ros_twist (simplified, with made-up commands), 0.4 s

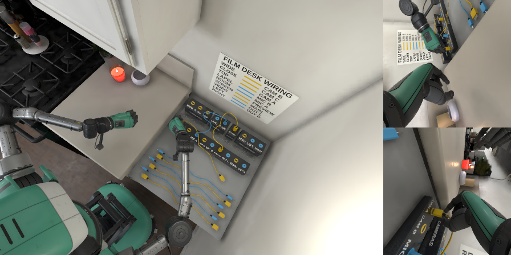R 723 9 75, 74 11 -66, -15 99 -1, 5, tips 15 32 124, 15 61 126, 6 43 74, -10 40 66, -21 39 59. L 557 198 134, 60 44 -67, -58 81 0, 10, tips 15 -29 124, 15 -64 125, 7 -44 74, -10 -40 66, -21 -39 60. Base. Camera 415 -231 1028, 32 18 -93, 67 -74 8

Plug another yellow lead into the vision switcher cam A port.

right_twist: {linear: {x: 0.000, y: 0.000, z: 0.000}, angular: {x: 0.00, y: 0.00, z: 0.00}}
right_gripper: {position: 0.000}
right_thumb: {thumb_x: 0.001, thumb_y: 0.011, thumb_z: 0.000}
right_index: {index_x: 0.004, index_y: -0.017, index_z: 0.000}
right_middle: {middle_x: 0.000, middle_y: 0.000, middle_z: 0.000}
right_ring: {ring_x: 0.000, ring_y: 0.000, ring_z: 0.000}
right_little: {little_x: 0.000, little_y: 0.000, little_z: 0.000}
left_twist: {linear: {x: 0.000, y: 0.000, z: 0.000}, angular: {x: 0.00, y: 0.00, z: 0.00}}
left_gripper: {position: 0.009}
left_thumb: {thumb_x: 0.000, thumb_y: 0.000, thumb_z: 0.000}
left_index: {index_x: 0.000, index_y: 0.000, index_z: 0.000}
left_middle: {middle_x: 0.000, middle_y: 0.000, middle_z: 0.000}
left_ring: {ring_x: 0.000, ring_y: 0.000, ring_z: 0.000}
left_little: {little_x: 0.000, little_y: 0.000, little_z: 0.000}
cmd_vel: {linear: {x: 0.000, y: 0.000}, angular: {z: 0.000}}
